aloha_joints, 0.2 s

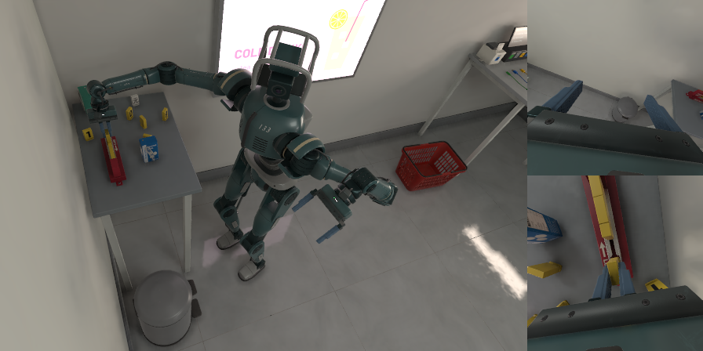R joints 76 56 -75 54 -83 86 -81, 545 -455 85, 6 27 -96, 98 -22 0, 14. L joints 100 127 -50 126 -65 75 4, 269 464 411, 84 -6 -54, -5 -100 3, 110. Torso joints 477. Base. Camera 826 733 1298, -48 -42 -77, -79 59 17
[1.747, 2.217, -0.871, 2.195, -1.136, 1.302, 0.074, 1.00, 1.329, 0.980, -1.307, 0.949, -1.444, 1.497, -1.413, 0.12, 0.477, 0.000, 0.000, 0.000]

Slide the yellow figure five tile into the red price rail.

[1.747, 2.217, -0.871, 2.195, -1.135, 1.303, 0.074, 1.00, 1.318, 0.977, -1.307, 0.945, -1.443, 1.485, -1.417, 0.00, 0.477, 0.000, 0.000, 0.000]
